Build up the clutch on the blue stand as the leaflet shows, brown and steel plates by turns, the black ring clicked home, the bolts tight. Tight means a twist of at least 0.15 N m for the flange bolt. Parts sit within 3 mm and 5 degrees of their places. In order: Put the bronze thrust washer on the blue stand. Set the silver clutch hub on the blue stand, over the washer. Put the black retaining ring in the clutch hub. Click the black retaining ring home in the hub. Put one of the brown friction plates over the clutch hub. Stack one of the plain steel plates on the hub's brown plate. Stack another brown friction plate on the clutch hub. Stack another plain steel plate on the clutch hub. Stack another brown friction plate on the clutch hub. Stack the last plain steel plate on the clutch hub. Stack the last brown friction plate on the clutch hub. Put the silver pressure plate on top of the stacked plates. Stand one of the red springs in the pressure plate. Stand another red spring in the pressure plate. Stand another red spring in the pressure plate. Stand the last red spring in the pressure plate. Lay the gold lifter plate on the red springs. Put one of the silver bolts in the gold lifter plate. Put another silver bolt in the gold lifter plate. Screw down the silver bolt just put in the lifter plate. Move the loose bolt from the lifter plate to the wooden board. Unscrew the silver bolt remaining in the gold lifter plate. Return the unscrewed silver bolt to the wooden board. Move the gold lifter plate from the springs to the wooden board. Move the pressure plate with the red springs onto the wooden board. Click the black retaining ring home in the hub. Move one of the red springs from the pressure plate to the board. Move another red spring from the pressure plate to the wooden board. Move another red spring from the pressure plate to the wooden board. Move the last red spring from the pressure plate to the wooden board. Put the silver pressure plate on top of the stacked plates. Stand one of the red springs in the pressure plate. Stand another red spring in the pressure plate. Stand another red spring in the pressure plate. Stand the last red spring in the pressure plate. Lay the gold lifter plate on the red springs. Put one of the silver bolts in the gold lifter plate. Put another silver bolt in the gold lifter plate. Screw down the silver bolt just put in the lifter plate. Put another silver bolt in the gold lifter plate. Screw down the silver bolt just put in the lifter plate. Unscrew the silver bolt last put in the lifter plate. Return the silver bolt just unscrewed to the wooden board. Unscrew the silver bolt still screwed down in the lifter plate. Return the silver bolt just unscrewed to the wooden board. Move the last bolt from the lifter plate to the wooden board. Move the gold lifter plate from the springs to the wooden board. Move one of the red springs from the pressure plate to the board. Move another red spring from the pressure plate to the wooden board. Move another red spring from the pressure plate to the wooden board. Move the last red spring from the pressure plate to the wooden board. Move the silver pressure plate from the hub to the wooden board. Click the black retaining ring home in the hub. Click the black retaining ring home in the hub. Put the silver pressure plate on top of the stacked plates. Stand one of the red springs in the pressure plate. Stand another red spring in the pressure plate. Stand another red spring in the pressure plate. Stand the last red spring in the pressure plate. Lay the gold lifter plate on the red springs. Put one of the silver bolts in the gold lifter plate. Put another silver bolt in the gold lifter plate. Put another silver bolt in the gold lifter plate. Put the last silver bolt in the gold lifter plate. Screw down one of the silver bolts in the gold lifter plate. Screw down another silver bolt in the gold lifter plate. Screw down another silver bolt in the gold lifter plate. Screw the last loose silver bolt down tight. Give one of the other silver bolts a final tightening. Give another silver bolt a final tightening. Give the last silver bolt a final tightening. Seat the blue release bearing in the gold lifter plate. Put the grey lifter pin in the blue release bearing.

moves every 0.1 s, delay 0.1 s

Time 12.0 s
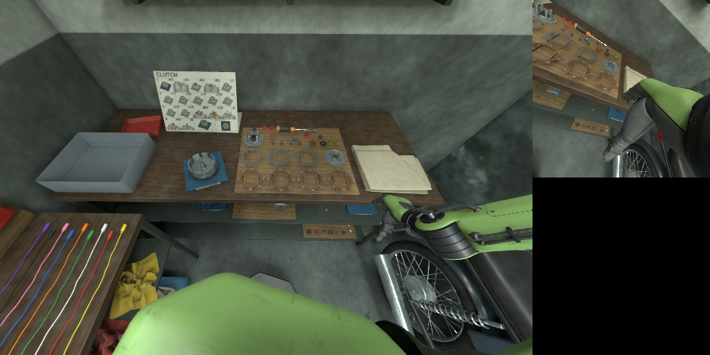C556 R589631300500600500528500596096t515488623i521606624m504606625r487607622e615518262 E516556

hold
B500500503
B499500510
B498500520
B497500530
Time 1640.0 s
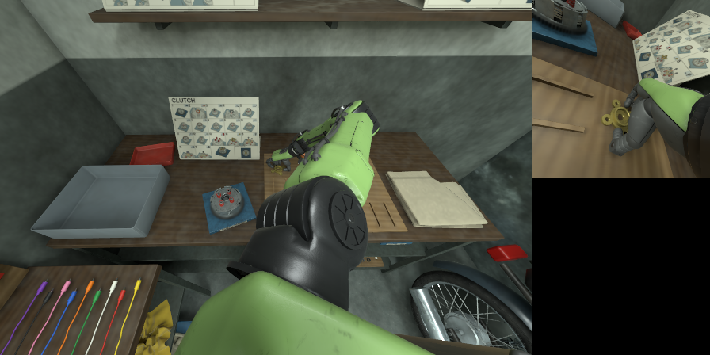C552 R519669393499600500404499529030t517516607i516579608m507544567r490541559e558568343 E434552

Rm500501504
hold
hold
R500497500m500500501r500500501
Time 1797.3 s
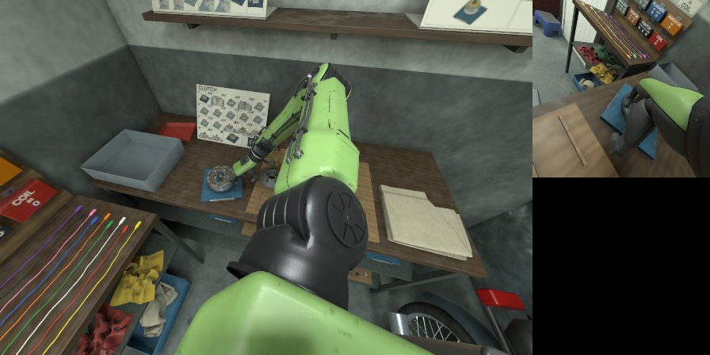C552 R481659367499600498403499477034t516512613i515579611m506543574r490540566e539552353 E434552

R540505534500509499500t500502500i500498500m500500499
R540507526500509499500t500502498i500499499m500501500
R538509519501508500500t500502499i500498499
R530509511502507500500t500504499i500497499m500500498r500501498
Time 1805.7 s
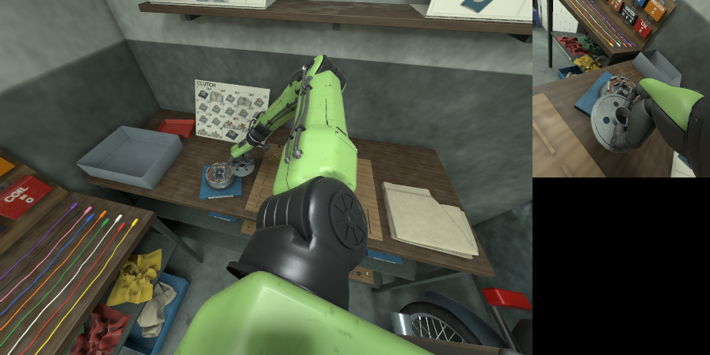C552 R475649382500600500401500487020t517522607i517570608m507545562r490542556e533548354 E434552

R477482497500498500500
R477481497500498500500
R478481498500498500500
R479480498500498500500
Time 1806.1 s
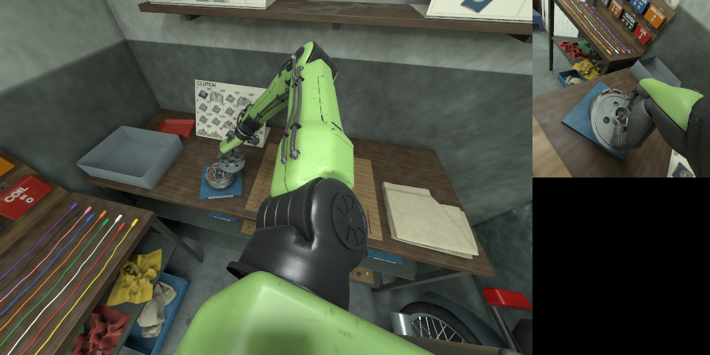C552 R465642381500600500401500483020t517522607i517570608m507545562r490542556e527542355 E434552

R479479498500498500500
R480479497500498500500
R481479497500498500500
R483481498500498500500
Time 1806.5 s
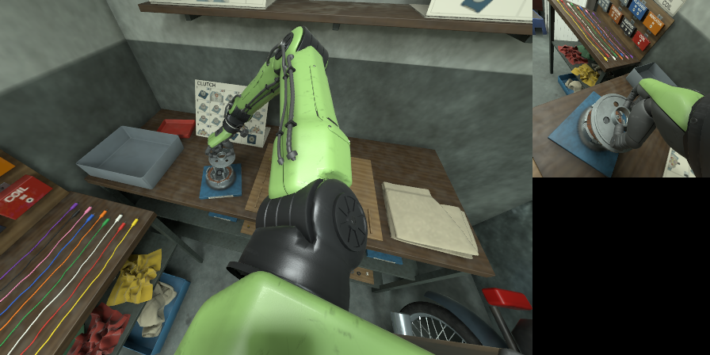C552 R456633380500600500402500480020t517522607i517570608m507545562r490542556e520536354 E434552

R486483499
R491488499500499501500
R495493499
R498497499
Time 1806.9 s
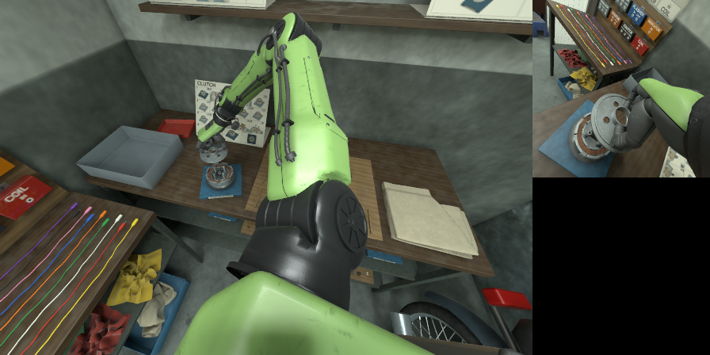C552 R450626379500600500402500478020t517522606i517570608m507545562r490542556e517531354 E434552

R499498500
hold
hold
R500500500
R500504500e499504500
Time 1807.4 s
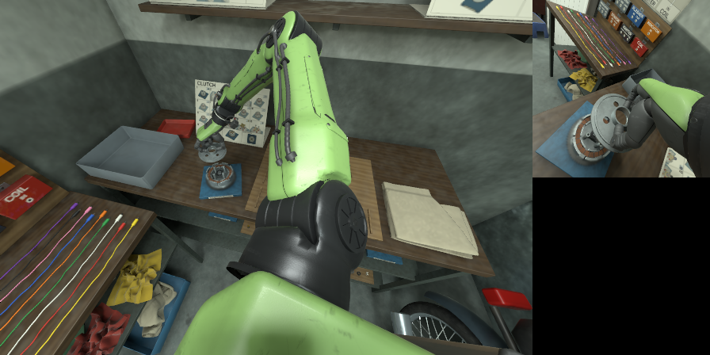C552 R449625379499600500402499478020t517522606i517570608m507545562r490542556e516531353 E434552

R500511499e498511500
R500519500e498517500
R499525500e498522500
R499527500500500500500e498523500
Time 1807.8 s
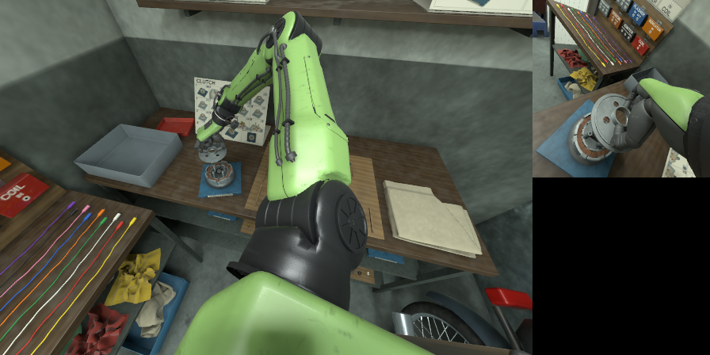C552 R450626379500600500402500478020t517522606i517570608m507545562r490542556e516531354 E434552

R499525500e498522500
R499524500t498506498r500501500e499522500
R499523500e499522500
R499523500e499522500
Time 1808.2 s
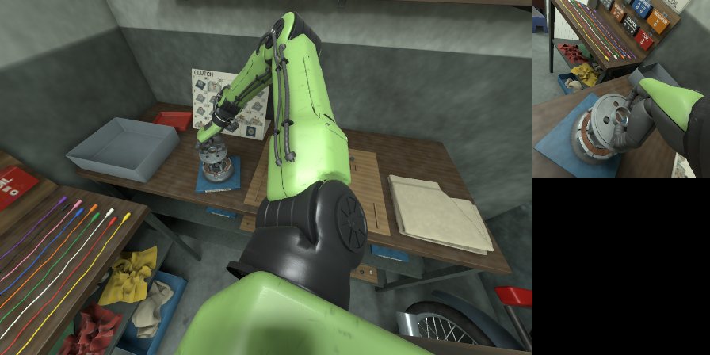C552 R450627379500600501402500478020t517522606i517570608m507545562r490542556e516531353 E434552

R499520501e500521500
R499515501e500519500
R499507500e500511500
hold
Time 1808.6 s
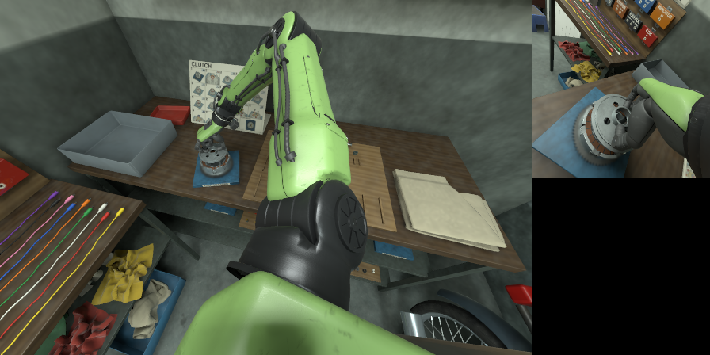C552 R450626379500600500402500478020t515523606i517571608m507545562r490543556e516531353 E434552

hold
Rt501505498
hold
hold
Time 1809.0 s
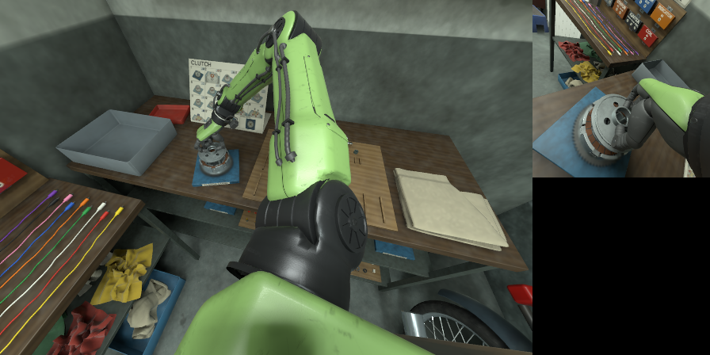C552 R449625379500600500402500478020t515523606i517571608m507545562r490543556e516531353 E434552

hold
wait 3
R500500500
R500501500
hold
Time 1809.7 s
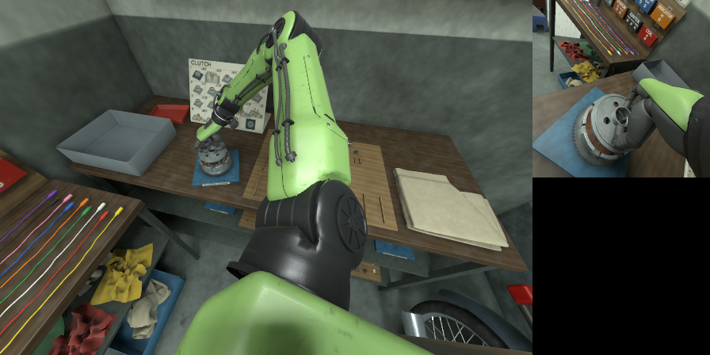C552 R449625379500600500402500478020t516522606i517571608m507545562r490543556e516531353 E434552

R500502500e499503500
R499503500e499504500
R499503500e499504500
R500503500e499503500
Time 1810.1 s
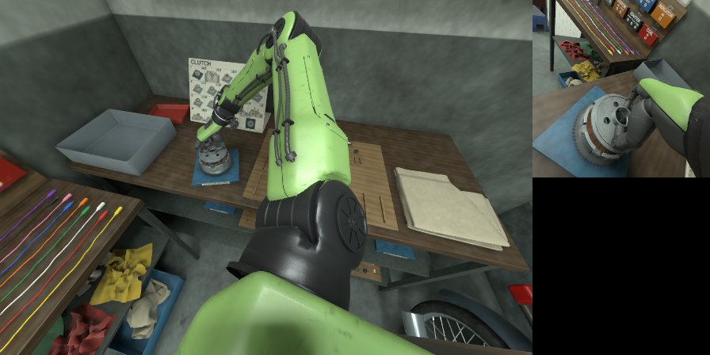C552 R449625379500600500402500478020t516522606i517571608m507545562r490543556e516531353 E434552

R500503499e499504500
R500504499e499505500
R500504500e499505500
R500505500e499505500
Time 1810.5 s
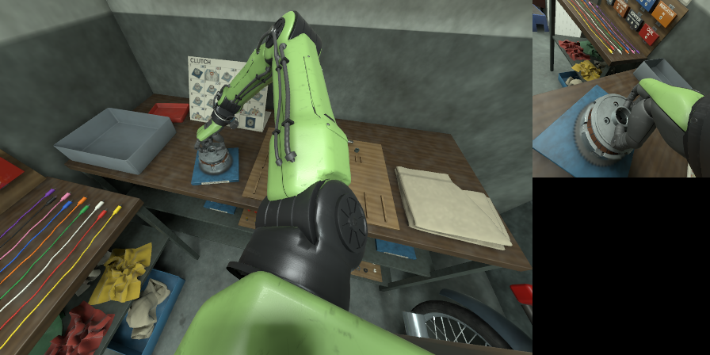C552 R449625379500600500402500478020t516522606i517571608m507545562r490543556e516531353 E434552

R500505500e499505500
R500504500e499505500
R500504500e499505500
R500504499e499505500
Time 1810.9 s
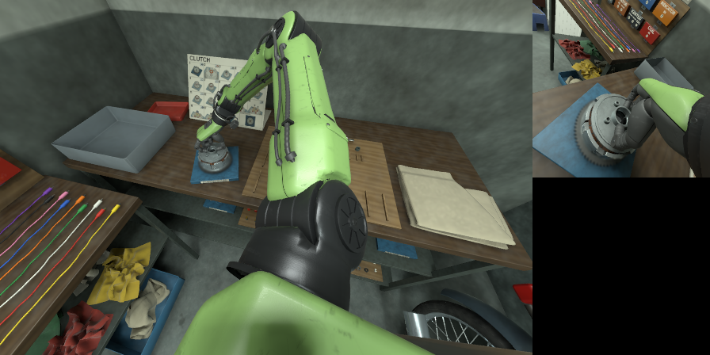C552 R450625379500600500402500478020t516522606i517571608m507545562r490543556e516531353 E434552

R500504499e499505500
R500504500e499504500
R500503500e499504500
R500502500e499503500
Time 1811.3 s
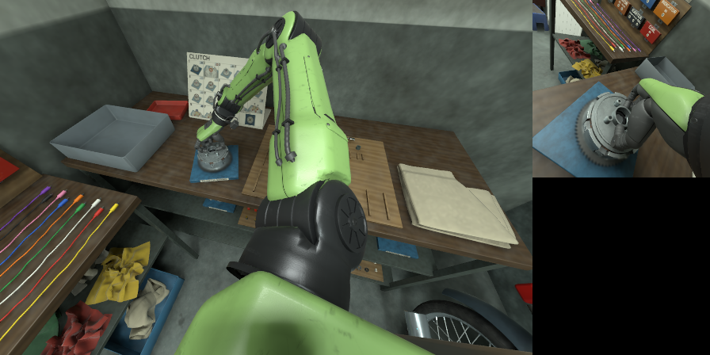C552 R450625379500600500402500478020t516522606i517571608m507545562r490543556e516531353 E434552

R499502500e499503500
R499502499
R500501499
hold
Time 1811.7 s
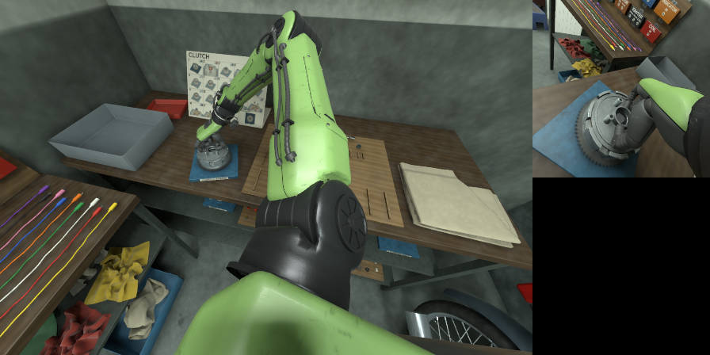C552 R449625379500600500402500478020t516522606i517571608m507545562r490543556e516531353 E434552

hold
R500500500
hold
hold
Rt501505498i501494498
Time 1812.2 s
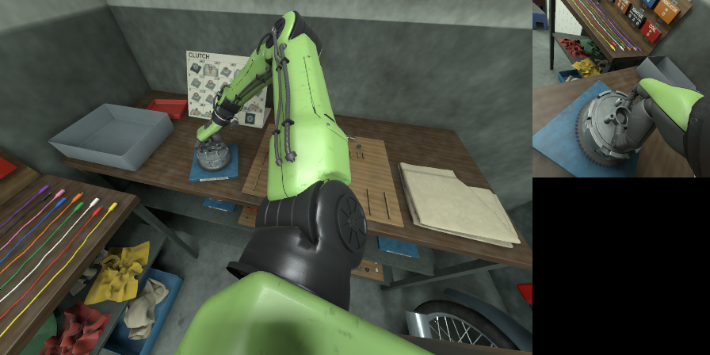C552 R449625379500600500402500478020t516522606i517571608m507545562r490543556e516531353 E434552

Rt500502499i500498499
Rt500499500i500501500
Rt499498500i500502500
Rt499496500i500503500
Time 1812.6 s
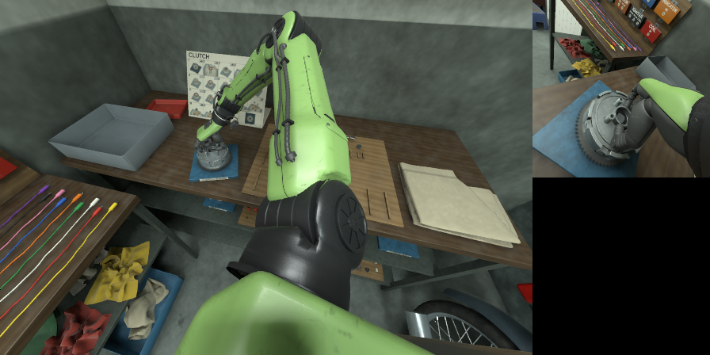C552 R449625379500600500402500478022t517522606i517572608m507545562r490543556e516531353 E434552

hold
hold
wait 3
R500499500
R500493500e499493500
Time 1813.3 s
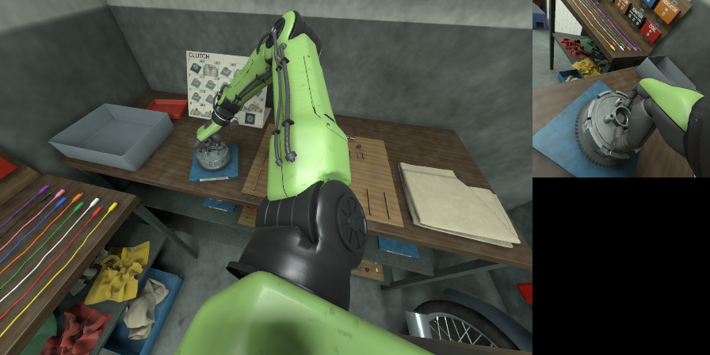C552 R449625379500600500402500478026t516518606i517575608m507545562r490543556e516531353 E434552

R500485500m500499504r500499503e499485500
R500481499m500498507r500499505e499481500
R500484499m500499508r500499505e500484500
R500492499m500500506r500499505e500491500
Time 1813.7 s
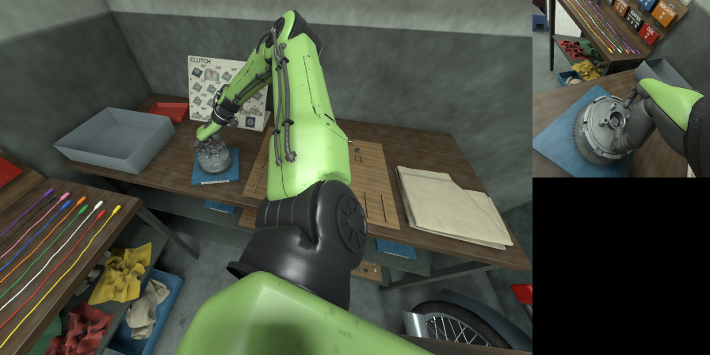C552 R449625379500600500402500478026t516518606i517575608m507543568r490542560e516532353 E434552

Rt501500500m500500505r500499505
Rr500499504
hold
R500499500
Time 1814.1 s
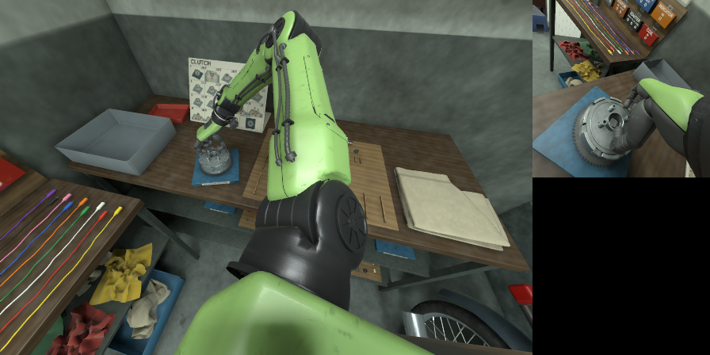C552 R449625379500600500402500478026t516518606i517575608m507543574r490541565e516531353 E434552

hold
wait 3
Ri500501501
Rt501497506i499506508
Rt503488515i498516516
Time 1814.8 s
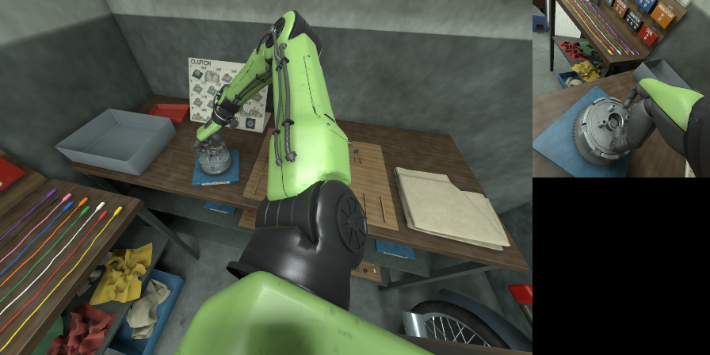C552 R449625379500600500402500478026t517518607i517575609m507543574r490541566e516531353 E434552

Rt500478516i498525514
Rt498475510i500520507
Rt498482503i501510501
Ri501506499
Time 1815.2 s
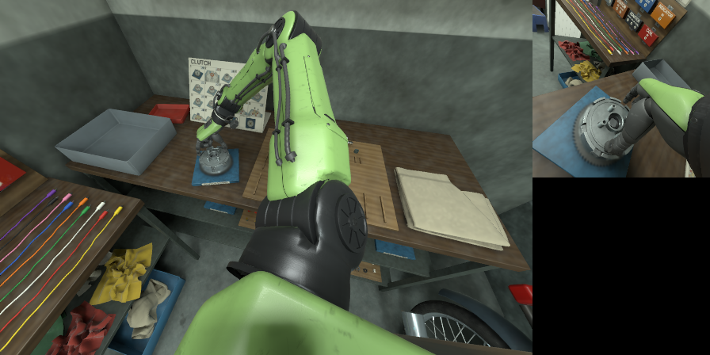C552 R449625379500600500402500478063t517494624i515601624m507543574r490541566e516531353 E434552

Rt499496499
hold
hold
R500498500
R500494500e499494500
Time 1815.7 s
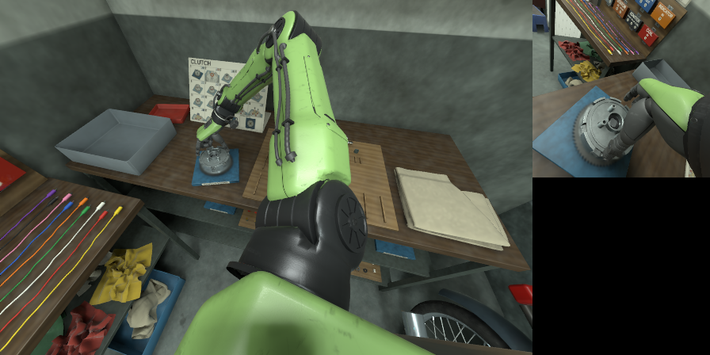C552 R449625379500600500402500478072t516488623i515606623m507543574r490541566e516531353 E434552

R500487499e499486500
R500480499e499480500
R501474499e500478500
R501471499e500477500
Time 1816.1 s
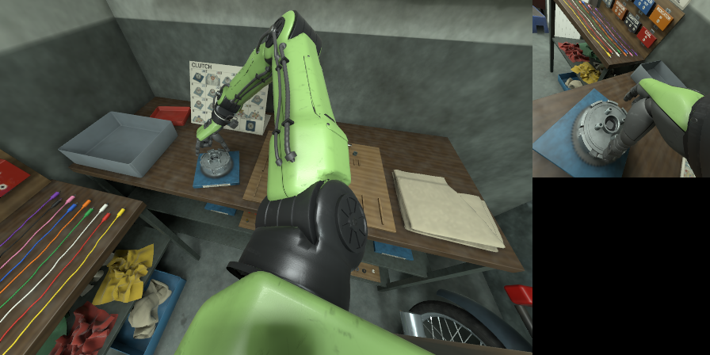C552 R449625379500600500402500478072t515488623i515606623m507543574r490541566e516531353 E434552

R501473499e500477500
R501476499e499478500
R501478499e499478500
R501477499e499478500
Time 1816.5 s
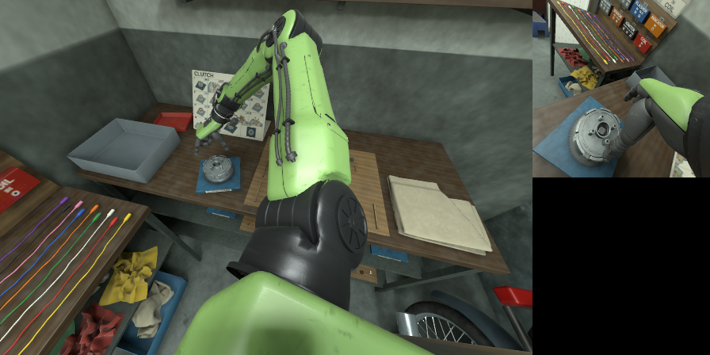C552 R449624379499600499403499477072t515488623i515606623m507543574r490541566e516531353 E434552

R501477499e499478500
R501479499e499478500
R501484498e499480500
R501491499e499488500
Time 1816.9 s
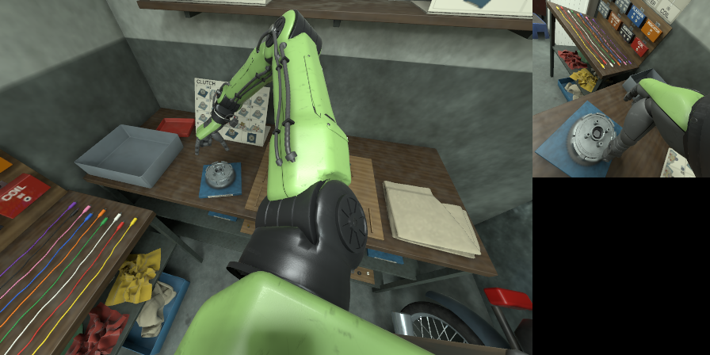C552 R449624379499600500403499478072t515488623i515606623m507543574r490541566e516531353 E434552

hold
hold
hold
hold
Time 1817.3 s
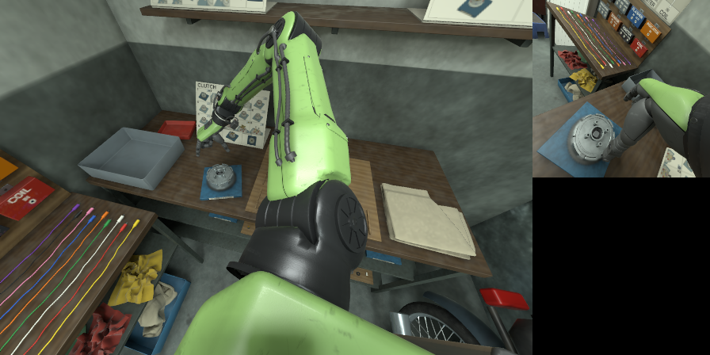C552 R450626379500600500402500478072t515488623i515606623m507543574r490541566e516531353 E434552

hold
R508506507499504500500t500512502i500487502
R517514515498509500500t500518502i500481502
R527521521497513499500
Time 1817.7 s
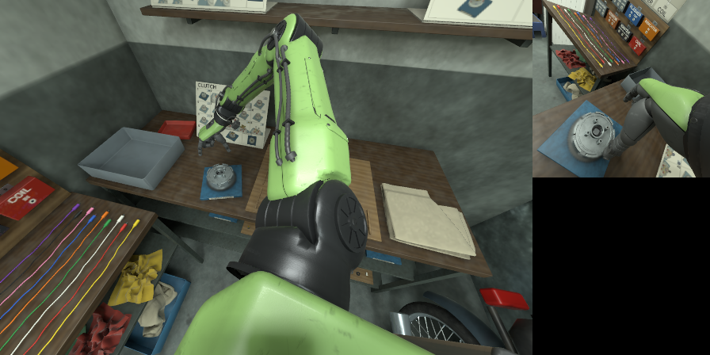C552 R452627381500600499402500482063t515493624i515599625m507543574r490541566e517532354 E434552

R534525525497516499500t500511500i500488500
R538526526498518499500t500511500i500488500
R540525525498519499500t500513500i500488500
R542524524498519498500t500511500i500488500
